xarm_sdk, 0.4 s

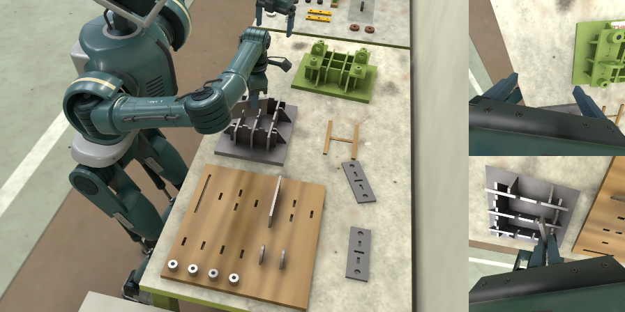R 378 38 1007, -1 1 -100, 44 -90 -1, 6. L 360 440 1019, -1 1 -100, 93 -36 -1, 110. Base. Camera 589 -1012 1875, -17 68 -71, 97 25 0
right.set_servo_cartesian([378.5, 37.5, 1006.7, -179.5, 0.2, 26.3])
right.set_gripper_position(44)
left.set_servo_cartesian([359.6, 439.7, 1019.5, -179.5, -0.3, 68.8])
left.set_gripper_position(850)
base.move(0.0, 0.0, 0.0)

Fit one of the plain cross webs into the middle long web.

right.set_servo_cartesian([400.9, 94.4, 1003.6, -179.5, 0.2, 9.5])
right.set_gripper_position(0)
left.set_servo_cartesian([359.6, 439.5, 1019.6, -179.5, -0.3, 68.8])
